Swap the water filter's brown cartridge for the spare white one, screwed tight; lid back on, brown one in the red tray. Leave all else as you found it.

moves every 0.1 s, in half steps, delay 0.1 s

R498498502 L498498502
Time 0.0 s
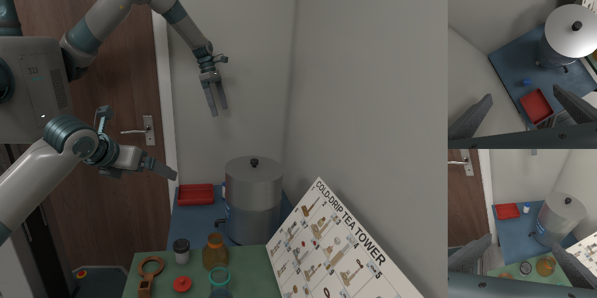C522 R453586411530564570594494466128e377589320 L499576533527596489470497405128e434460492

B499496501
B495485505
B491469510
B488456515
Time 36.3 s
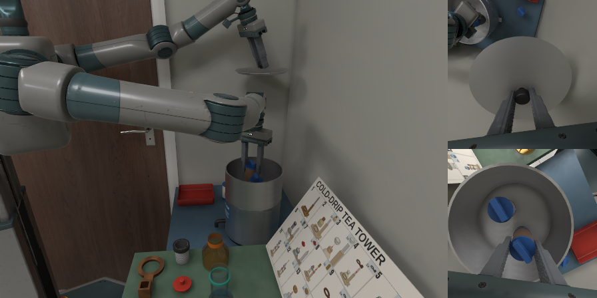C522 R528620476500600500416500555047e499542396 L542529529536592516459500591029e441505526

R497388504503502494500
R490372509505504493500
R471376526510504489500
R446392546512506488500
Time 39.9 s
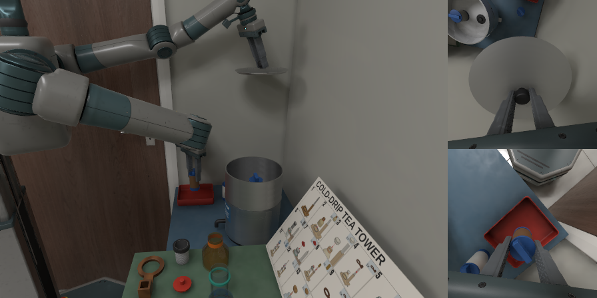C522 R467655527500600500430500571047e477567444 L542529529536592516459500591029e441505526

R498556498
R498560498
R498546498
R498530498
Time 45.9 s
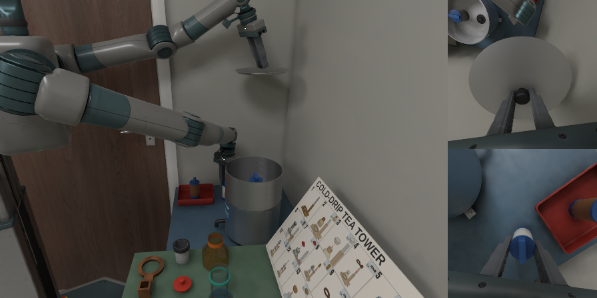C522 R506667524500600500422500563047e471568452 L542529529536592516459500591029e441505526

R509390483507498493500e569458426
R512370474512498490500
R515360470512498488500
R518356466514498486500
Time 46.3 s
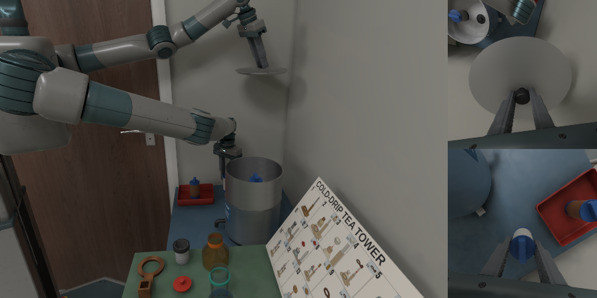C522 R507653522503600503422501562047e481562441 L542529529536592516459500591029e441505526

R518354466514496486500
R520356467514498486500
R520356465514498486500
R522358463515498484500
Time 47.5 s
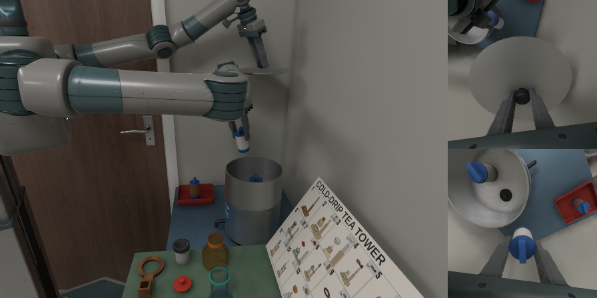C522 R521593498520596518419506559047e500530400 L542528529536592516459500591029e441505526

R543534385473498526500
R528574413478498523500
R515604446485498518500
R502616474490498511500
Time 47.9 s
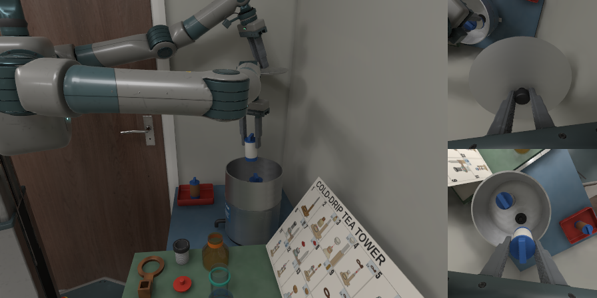C522 R528596479506600505418502557047e501530394 L542529529536592516459500591029e441505526

R498608489493498507500
R496582497
R496554497
R496528499
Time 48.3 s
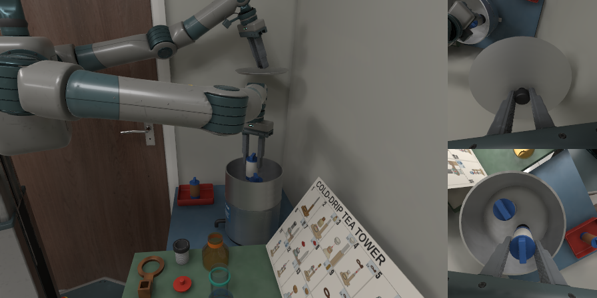C522 R529614476500600500417500556047e500538396 L542529529536592516459500591029e441505527

hold
hold
hold
hold
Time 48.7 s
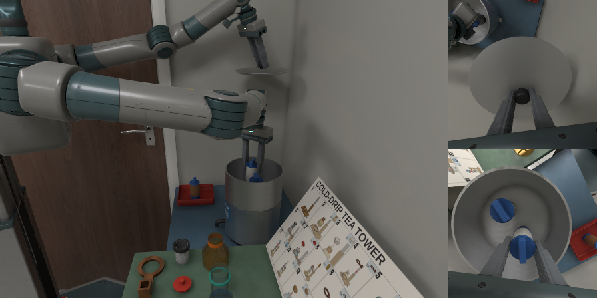C522 R529618476500600500418500557047e499540396 L542529529536592516459500591029e441505526

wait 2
R498496502
hold
R497496504
hold
R496496501
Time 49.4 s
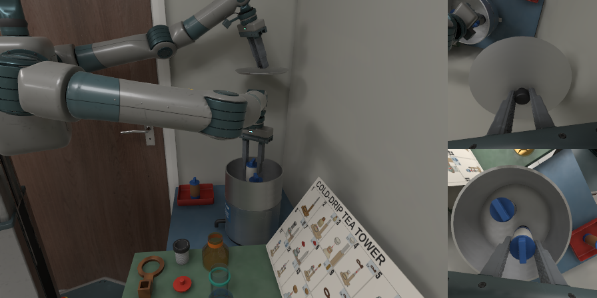C522 R529618476500600500418500557047e499540397 L542529529536592516459500591029e441505526

hold
hold
R496504499
R496512499
R496518499
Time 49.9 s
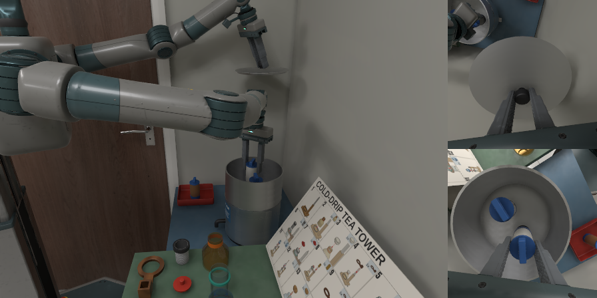C522 R529618476500600500418500557047e499540397 L542529529536592516459500591029e441505526

R496518499
R496514499
R496510501
R496504501
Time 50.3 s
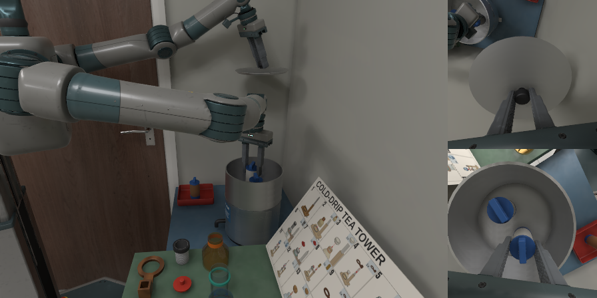C522 R529621476500600500417500556047e499542397 L542529529536592516459500591029e441505526

R498502500500508500500
R498502500500544500500
R498502500500588500500
R498502500500622500500
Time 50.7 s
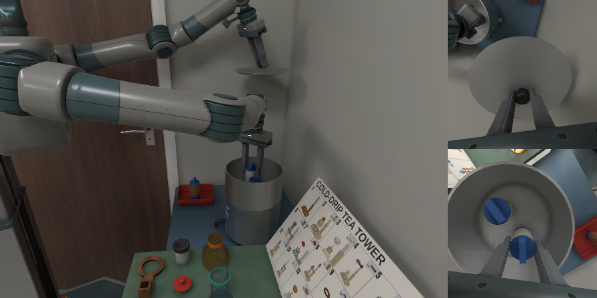C522 R529622477500600500424500565047e499543397 L542528529536592516459500591029e441505526

R498502500500640500500
R496502499500646500500
R496502499500648500500
R496502499500648500500
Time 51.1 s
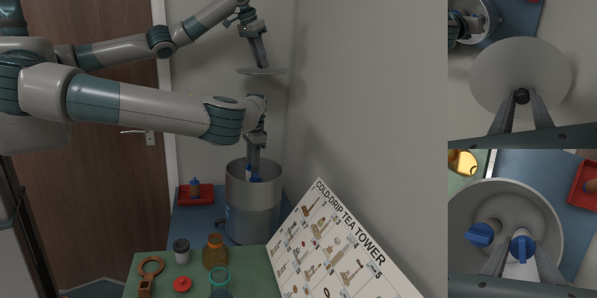C522 R529622476500600500488500599047e499544397 L542529529536592516459500591029e441505526

R496502499500648500500
R496500501500648500500
R498500502500648500500e494526511
R498500502500648500500
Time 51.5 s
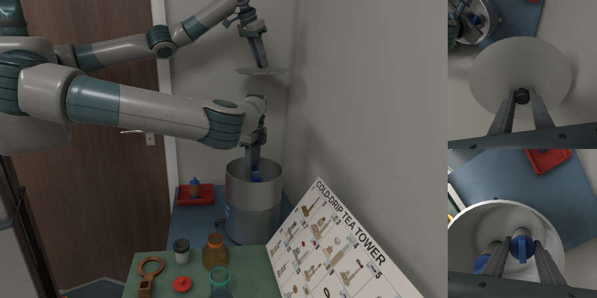C522 R529622476500600500563500578047e498546396 L542528529536592516459500591029e441505526

R498500502500648500500
R498500502500648500500
R498500502500648500500
R498500502500648500500
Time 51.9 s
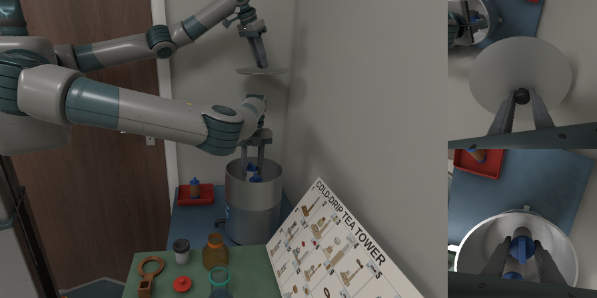C522 R529622476500600500600500509047e498550396 L542528529536592516459500591029e441505526

R500500502500646500500
R500500502500648500500
R500500502500648500500
R500500502500648500500
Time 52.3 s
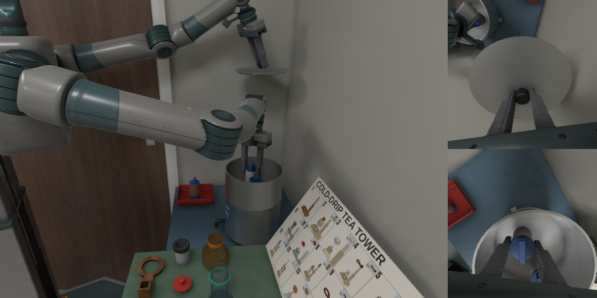C522 R528622476500600500576500435047e497552397 L542528529536592516459500591029e441505526

R500500502500648500500
R500500502500648500500
R502500502500648500500
R502500502500648500500
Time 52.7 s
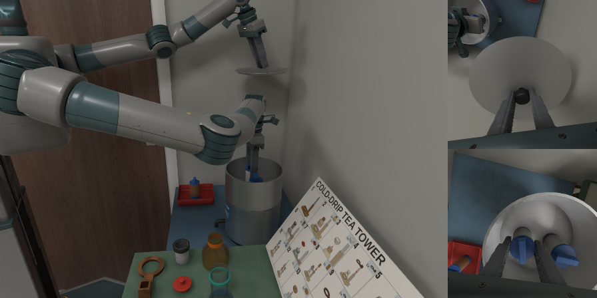C522 R528622476500600500507500400047e496556397 L542528529536592516459500591029e441505526

R502500500500648500500
R502500500500648500500
R500500500500648500500
R500500500500648500500
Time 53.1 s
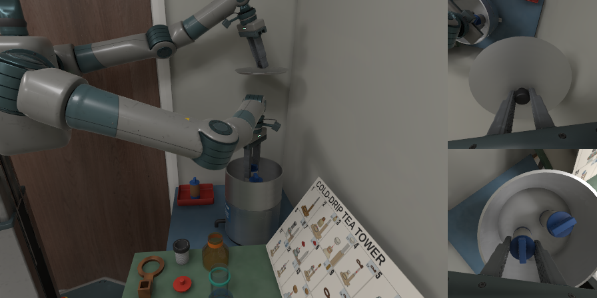C522 R528622477500600500433500425047e495559398 L542528529536592516459500591029e441505526

R500500500500642500500
R500500498500604500500
hold
R500500498500526500500
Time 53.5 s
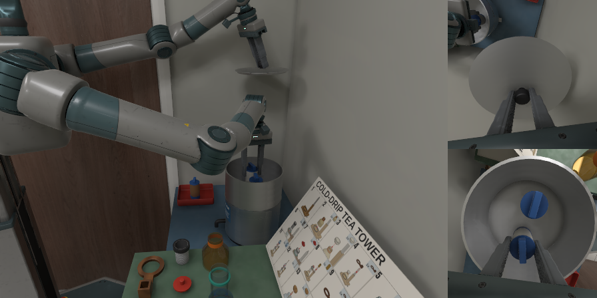C522 R528622477500600500401500485047e493563399 L542528529536592516459500591029e441505526

hold
hold
hold
R498496500500500500500
hold
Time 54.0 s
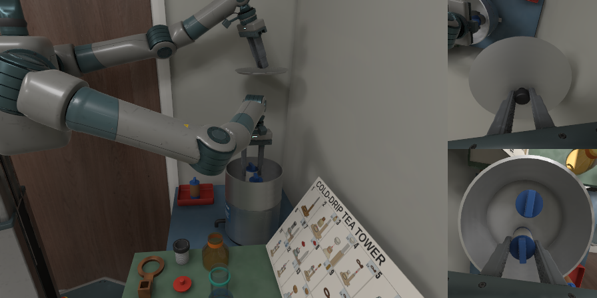C522 R528622477500600500400500492047e493563399 L542528529536592516459500591029e441505526

hold
hold
R496496499
hold
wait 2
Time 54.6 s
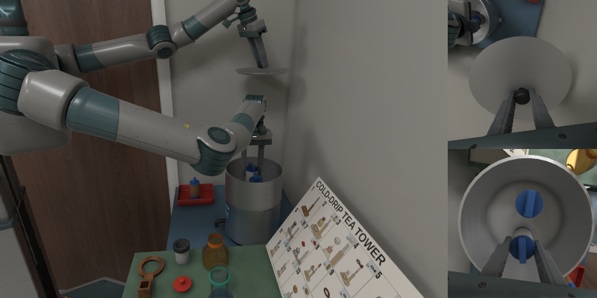C522 R528622477500600500400500491047e493563399 L542529529536592516459500591029e441505526

R496496499500500500512
hold
hold
R498498502
R498498502
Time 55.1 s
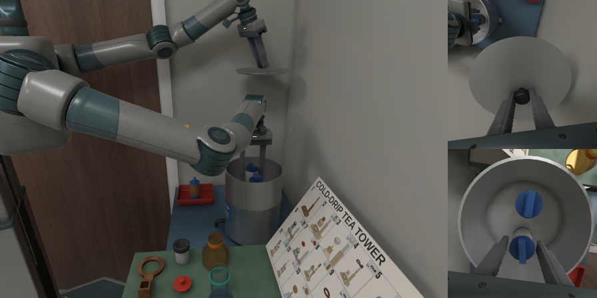C522 R528622476500600500400500491059e493563399 L542528529536592516459500591029e441505526

R498500502500472500500
R498500500500430500500
R498500498500390500500
R498498498500366500500
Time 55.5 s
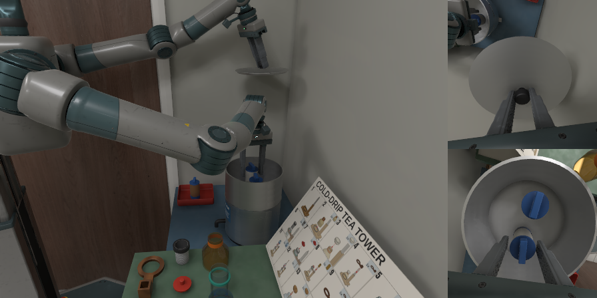C522 R529623477500600500404500472059e493563399 L542529529536592516459500591029e441505526

R498498500500356500500
R498496500500354500500
R498498500500352500500
R496498499500352500500
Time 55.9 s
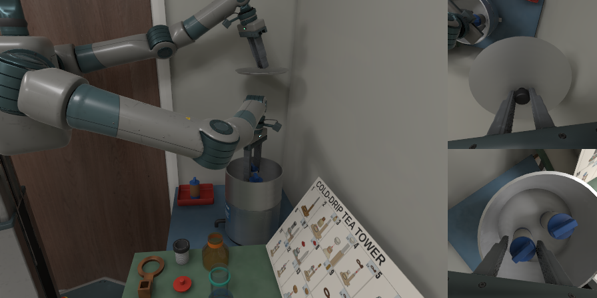C522 R529623476500600500451499413059e495559398 L542529529536592516459500591029e441505526

R496496501502352500500
R496498501502352500500
R496496501502352500500
R498496500500352500500
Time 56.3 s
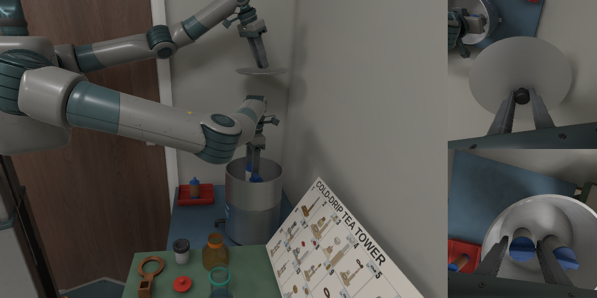C522 R529623476500600500529500404059e496555397 L542529529536592516459500591029e441505526

R496498499500352500500
R498496500500352500500
R498496502500352500500
R496498499500354500500
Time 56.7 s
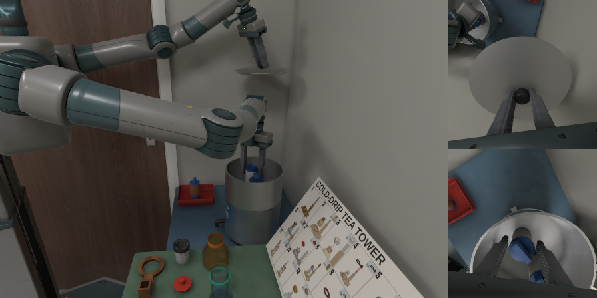C522 R529623476500600500590500456059e497552397 L542529529536592516459500591029e441505526

R496498499500354500500
R498498500502354500500
R498496502500380500500
R496496501500424500500
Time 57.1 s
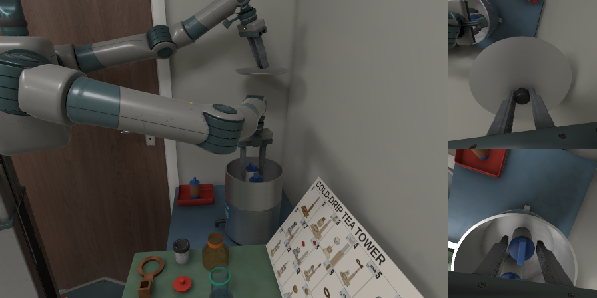C522 R529623476500600500594500533059e498549397 L542529529536592516459500591029e441505526

R496496501500464500500
R496496501500488500460
R498498500500496500460
R498498500500500500460
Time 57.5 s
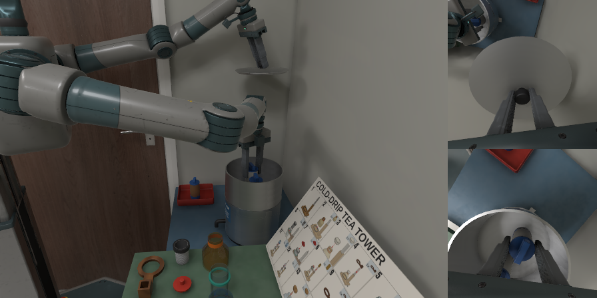C522 R529623476500600500584500554047e498548397 L542529529536592516459500591029e441505526

R498498502500500500490
R498498502500500500490
R498498502500528500490
R498498502500572500500
R498498502500612500500
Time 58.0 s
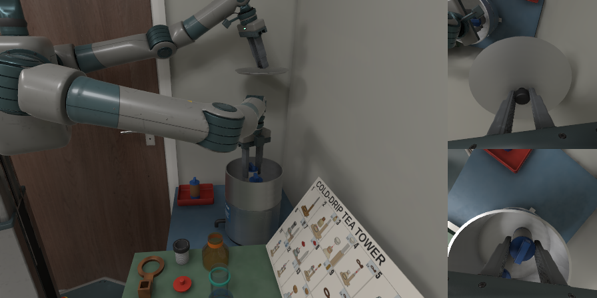C522 R529623476500600500587500549047e498548397 L542529529536592516459500591029e441505526

R498498500500636500500
R498498500500646500500
R500498500500650500500
R500498500500650500500
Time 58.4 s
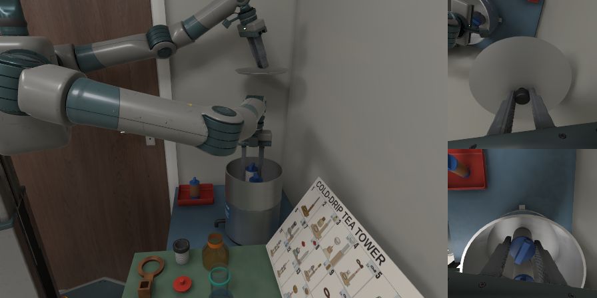C522 R528623476500600500598500481047e497550397 L542529529536592516459500591029e441505526

R500498502500650500500
R500498502500650500500
R500498502500650500500
R500498500500650500500
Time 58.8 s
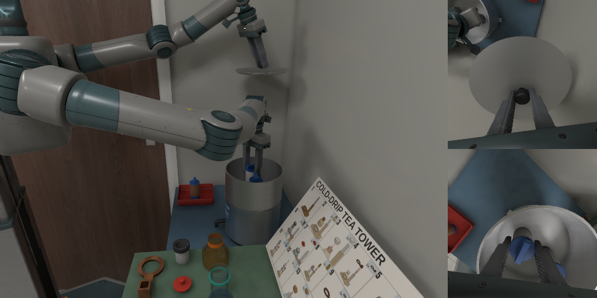C522 R528623476500600500554500416047e497553397 L542528529536592516459500591029e441505526

R500498500500650500500
R500498500500650500500
R500498500500648500500
R500498500500648500500
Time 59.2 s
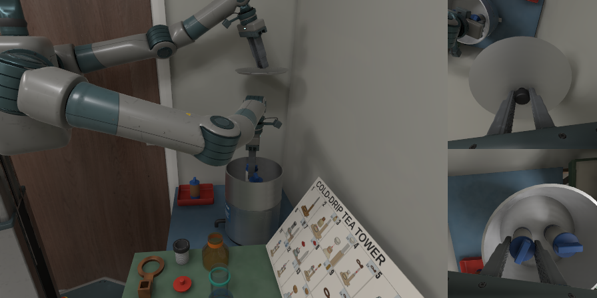C522 R528623476500600500476500403047e496556397 L542529529536592516459500591029e441505526

R500498500500650500500
R500498500500650500500e487534518
R500498500500650500512
R498498500500622500500
